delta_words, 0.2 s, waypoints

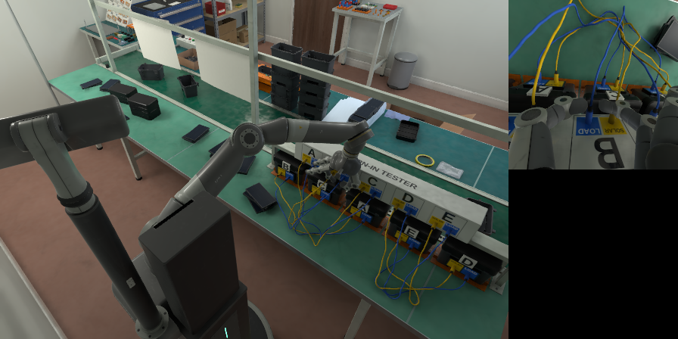R 319 926 916, -8 99 12, -81 -14 57, 17, tips 0 -21 158, 30 124 157, 0 19 160, -30 123 158. Base. Camera 1868, -2 68 74, 100 3 0

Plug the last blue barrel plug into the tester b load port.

R left 19 up 16 near 25 tipaway 0 open 1t500499500i500500500m500502500r500501499 B500500500
